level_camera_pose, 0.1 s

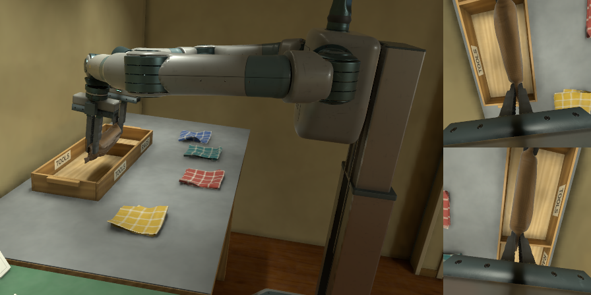R -325 475 1405, -8 100 1, -99 -8 14, 9. L -354 475 1203, -8 100 1, 99 8 -13, 8. Base. Camera 604, 3 34 94, 99 -10 0
R419619601492600501401492514009 L411619551492600501599508487008 B500500500

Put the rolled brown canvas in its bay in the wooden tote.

R409621601489599501402489514007 L402621551489599501599511487004
